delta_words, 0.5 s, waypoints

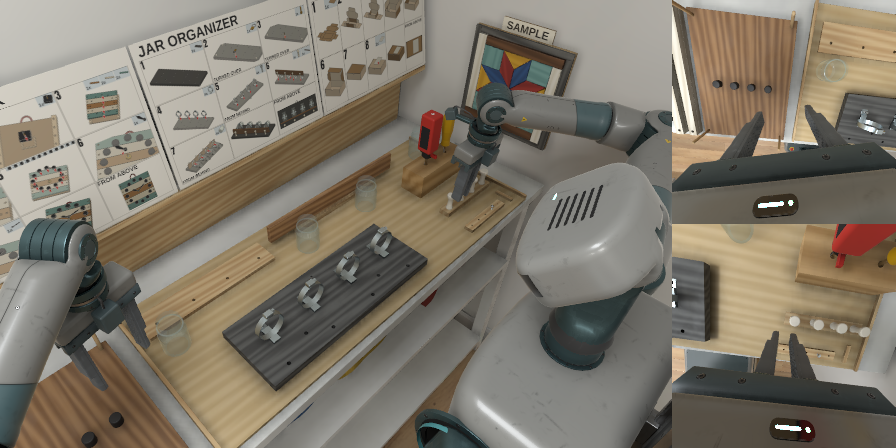R 308 783 954, -9 99 8, 71 1 70, 20. L -345 702 434, 0 100 0, 51 0 86, 77. Base. Camera 887, 0 68 73, 100 0 0

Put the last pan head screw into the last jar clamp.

R right 100 down 31 away 35 tipnear 5 tipright 5 L right 0 B500500500
